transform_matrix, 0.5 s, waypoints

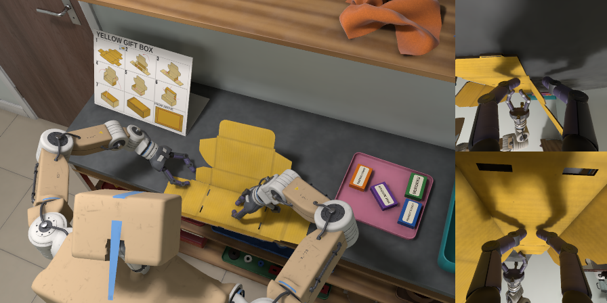R 417 -11 19, -4 59 -81, -100 -6 0, 15, tips 0 -16 146, 0 16 147. L 469 191 18, 4 -75 -66, 100 6 0, 38, tips 0 27 146, 0 -27 147. Base. Camera -177 -414 1397, 47 31 -83, 40 -91 -11
right matrix: 0.050 -0.998 -0.038 0.417 -0.809 -0.063 0.585 -0.011 -0.586 0.001 -0.810 0.019; gripper: 0.015; thumb: 0.000 -0.016 0.146; index: 0.000 0.016 0.147
left matrix: -0.041 0.998 0.043 0.469 0.654 0.060 -0.754 0.191 -0.755 -0.003 -0.655 0.018; gripper: 0.038; thumb: 0.000 0.027 0.146; index: 0.000 -0.027 0.147
base: 0.000 0.000 0.000

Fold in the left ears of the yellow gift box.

right matrix: 0.049 -0.998 -0.037 0.416 -0.810 -0.061 0.583 -0.013 -0.584 0.002 -0.812 0.007; gripper: 0.014; thumb: 0.000 -0.015 0.145; index: 0.000 0.014 0.145
left matrix: -0.045 0.998 0.047 0.448 0.653 0.065 -0.755 0.145 -0.756 -0.003 -0.654 0.033; thumb: 0.000 0.028 0.147
base: 0.000 0.000 -0.001
